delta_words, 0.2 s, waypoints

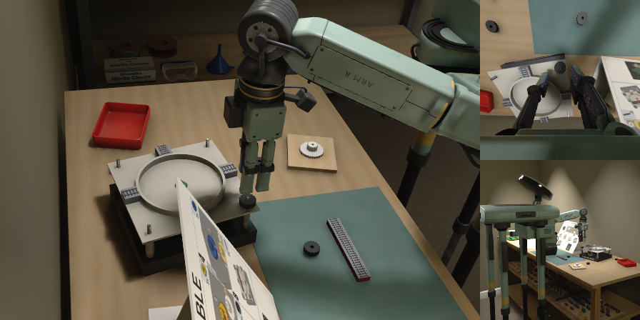R 57 549 649, -1 100 0, 28 0 -96, 38. Base. Camera 703, 5 63 78, 100 -7 0

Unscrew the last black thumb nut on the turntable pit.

R right 1 down 7 near 1 cw 7 tipright 1 B500500500
